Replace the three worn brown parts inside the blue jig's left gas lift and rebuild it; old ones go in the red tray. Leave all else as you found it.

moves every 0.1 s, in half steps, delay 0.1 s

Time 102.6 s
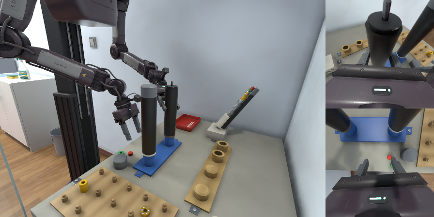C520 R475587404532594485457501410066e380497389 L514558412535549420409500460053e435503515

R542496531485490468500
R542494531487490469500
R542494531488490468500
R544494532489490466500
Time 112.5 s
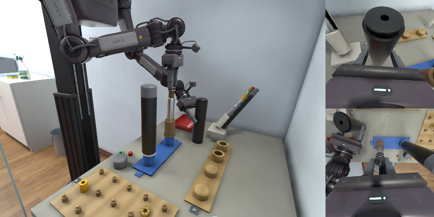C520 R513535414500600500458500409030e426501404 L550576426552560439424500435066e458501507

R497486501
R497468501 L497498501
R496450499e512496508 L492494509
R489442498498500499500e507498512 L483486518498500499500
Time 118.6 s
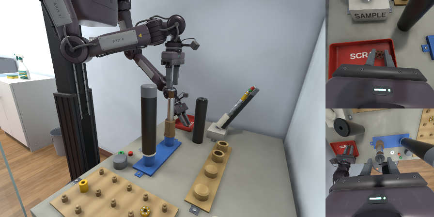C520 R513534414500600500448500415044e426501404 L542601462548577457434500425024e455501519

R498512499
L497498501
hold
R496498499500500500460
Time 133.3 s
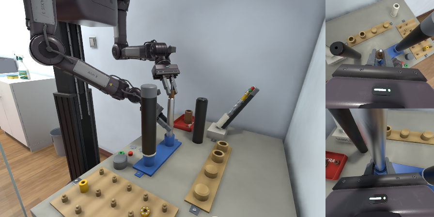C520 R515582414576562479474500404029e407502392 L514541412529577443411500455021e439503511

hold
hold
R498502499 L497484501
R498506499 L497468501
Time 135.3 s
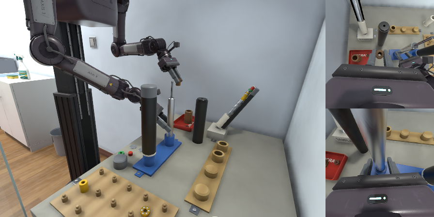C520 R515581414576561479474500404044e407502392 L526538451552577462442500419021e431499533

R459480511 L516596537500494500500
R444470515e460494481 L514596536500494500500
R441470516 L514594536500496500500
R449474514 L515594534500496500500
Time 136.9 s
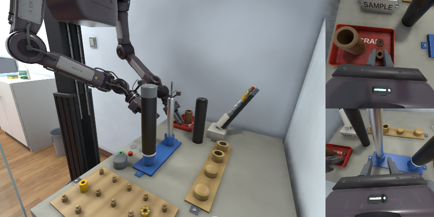C520 R498573418576561479474500404044e394500387 L533600468555576466448499415025e442502524

hold
R498498499
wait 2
R492498494502500504500 L497484501
R484494487505502511500 L495466504
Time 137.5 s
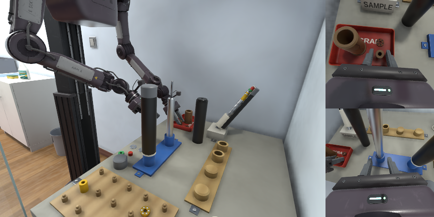C520 R498573418576561479474500404044e394500387 L533600468555577466448499415036e442502524

R475490476506504521500 L488438507
R466486468508504527500 L487416506501502498530
R460482463510504531500 L491416492497506493500
R456480458511506534500 L499426476492514490500
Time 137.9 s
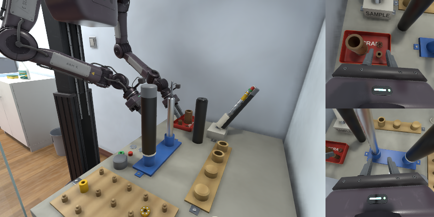C520 R494571414566573480471500404044e390498382 L532587469555576466448500415036e436500531

R456480458513506535500 L509446458488522485500
R457478459513506535500 L516462441486526481500
R457478459513506535500 L521468425483526479500
R457478457513506535500 L524464417480524479500
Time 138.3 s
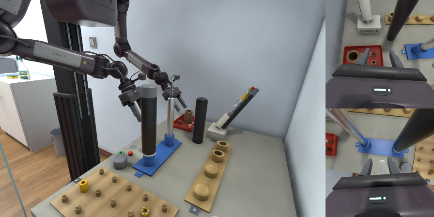C520 R484566404543589485467501406044e382494376 L533575460557567452435500424065e436499534

R456478444512506532500 L522464416482518483500
R457484428511508527500 L521468425486512488500
R469500410504508512500 L513476444491508492500
R489514401494506494500 L508486470493502496500
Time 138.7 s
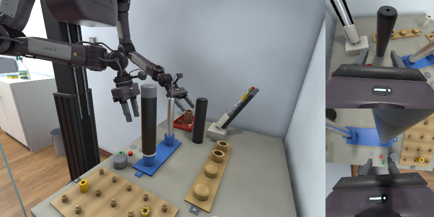C520 R475562391520598492462501408044e374495396 L539567441556553436425500434066e444501528

R508524402488506478500 L503492485497500498500
R519528407485504468500
R524528410485502466500 L497498501
R530526409483504464516
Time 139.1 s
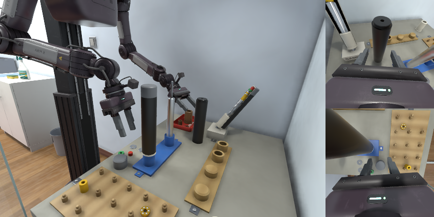C520 R476567370532594485458500409044e373495398 L541565437557550434424500434066e445501525

R542516408483504467500
R554504409484502470500
R568488413487500477500
R574476422491498482500
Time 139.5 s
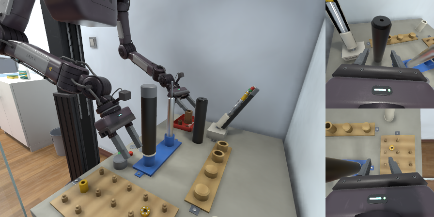C520 R485571350553581475456500410059e376496392 L540565437557550434424500434066e445501525

R578468430493498486500
R579466435495500489500
R579462435496500492500
R578462437496498492500
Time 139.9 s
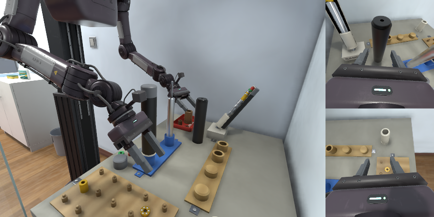C520 R503566333562573471457500410060e390499384 L541566437557550435425500434066e445501525

R579464435494498491500
R578466437495498489500
R570468446497498491500
R556470456497498493500
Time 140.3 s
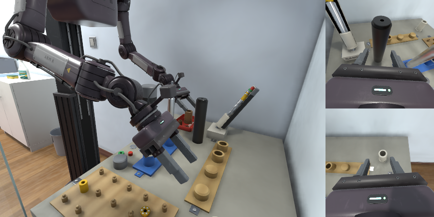C520 R522558319567567469458500409060e407498375 L541566437557550435425500434066e445501526

R538478468498500496500
R521486483497500498500
R508492496
hold
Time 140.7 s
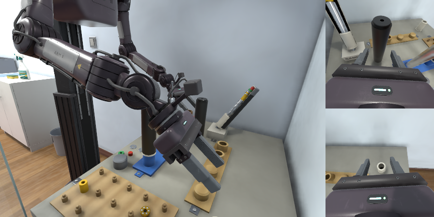C520 R531554311570565469459500409060e417495371 L541566437557550435425500434066e445501526

R499496502
hold
hold
hold
R499498504
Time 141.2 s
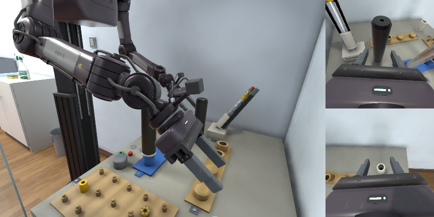C520 R532554311570564469459500409060e417495371 L540566437557550435424500434066e445501526

L501498503
hold
hold
hold
R498502503 L499504502
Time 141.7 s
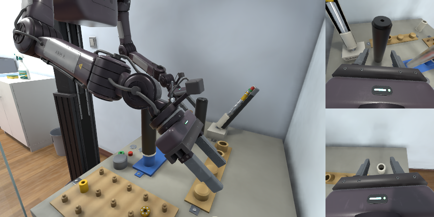C520 R532554311570564469459500409060e417495371 L541565437557550434424500434066e445501526

R498512503e504514498 L499514502e507514500
R499528502e504532498 L499528502e506532502
R499540502e506542499 L498542503e504542498
R499548502e507540500 L499550502e504542493
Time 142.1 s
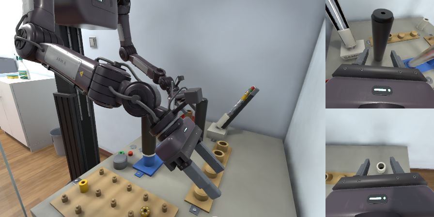C520 R532559311570564469459500409060e417498371 L541571437557550435424500434066e446505526

R499546502e507538500 L499548502e506540494
R498538503e506538499 L499538502e504540498
R498536503e503538499 L498536503e504540498
R496536502e506538499 L498536503e504540498
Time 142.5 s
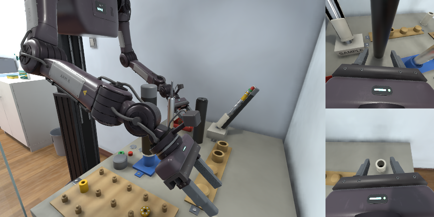C520 R532569311570564469459500409060e418507371 L541581437557550434424500434066e446514525

R499536502e506538499 L499538502e504540498
R499534502e504540498 L499534502e503540499
R499524502e501538498 L499524502e499538502
Re501520498 Le500522500
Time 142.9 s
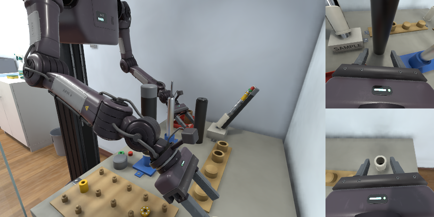C520 R532578311570564469459500409060e418516371 L541589437557550435424500434066e446523526

L499500502
hold
hold
hold
R502506501501500498500
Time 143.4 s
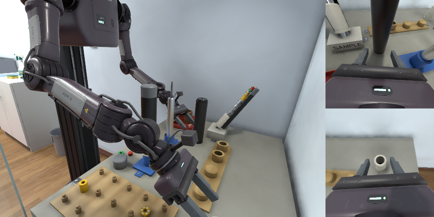C520 R532578311570564469459500409060e417519371 L541590437557550435424500434066e446526526

R506518499
R512532496
R517544492
R517544492
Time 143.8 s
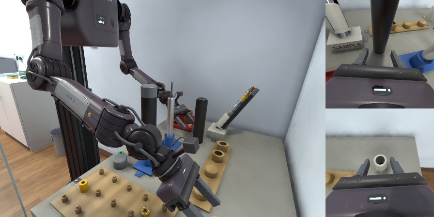C520 R533582310570564469459501409060e421518370 L541590437557550435424500434066e446526526

R515540496
R508528498
R503514499
R499504502
